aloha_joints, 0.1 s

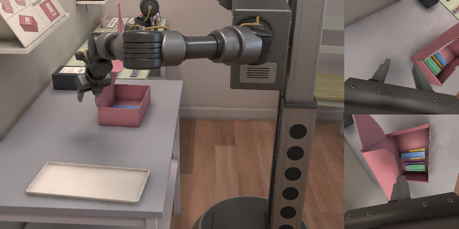R joints 118 16 -107 117 -63 -4 101, 517 -53 225, 37 20 -91, -93 1 -37, 0. L joints 103 43 -110 104 -40 0 -78, 615 188 168, 38 -47 -79, -76 -65 2, 54. Torso joints 681. Base. Camera 149 1578 798, 11 -89 -44, -99 -12 -2
[1.795, 0.757, -1.914, 1.809, -0.705, 0.005, -1.356, 0.49, 2.053, 0.272, -1.860, 2.039, -1.099, -0.064, 1.755, 0.00, 0.681, 0.000, 0.000, 0.000]

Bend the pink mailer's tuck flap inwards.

[1.796, 0.759, -1.913, 1.814, -0.705, 0.001, -1.355, 0.49, 2.089, 0.282, -1.834, 2.022, -1.116, -0.006, 1.741, 0.00, 0.681, 0.000, 0.000, 0.000]
